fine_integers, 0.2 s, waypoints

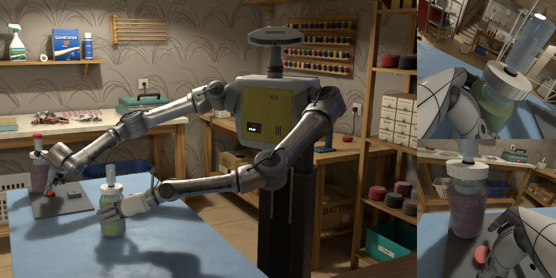R 576 -763 47, 21 -38 -90, -88 -48 0, 69, tips 9 -8 134, 16 108 135, 6 47 80, -11 43 71. L 664 -311 82, -7 -86 -50, -100 8 0, 79, tips 11 -2 133, 25 -96 135, 7 -98 135, -11 -98 132. Base. Camera 1655 758 674, -81 -54 -23, -56 83 0
57607,-76285,4730,24577,-14565,5705,6945,901,-816,13354,1634,10772,13547,625,4727,8038,-1106,4350,7123,66381,-31087,8164,15131,-16322,8729,7873,1068,-203,13345,2486,-9569,13518,693,-9824,13545,-1083,-9825,13162,0,0,0

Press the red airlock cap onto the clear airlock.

57626,-76275,3344,24504,-14661,5661,5692,1101,84,13354,1634,9772,13547,624,4722,8021,-1112,4399,7065,66407,-31065,8143,15117,-16319,8728,6350,868,-1603,13345,2502,-9026,13536,680,-9491,13534,-1077,-9592,13176,0,-1,-2
